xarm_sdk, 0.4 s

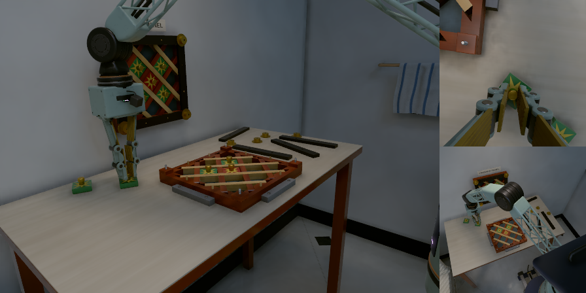R 842 437 46, 0 0 -100, 0 100 0, 16. Base. Camera 92 876 359, 64 -71 -29, -75 -66 -3
arm.set_servo_cartesian([842.0, 436.6, 46.2, -179.9, -0.2, -179.8])
arm.set_gripper_position(78)
base.move(0.0, 0.0, 0.0)

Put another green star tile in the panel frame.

arm.set_servo_cartesian([836.7, 433.2, 99.3, -179.9, -0.1, -180.3])
arm.set_gripper_position(2)
base.move(-0.1, 0.0, 0.0)
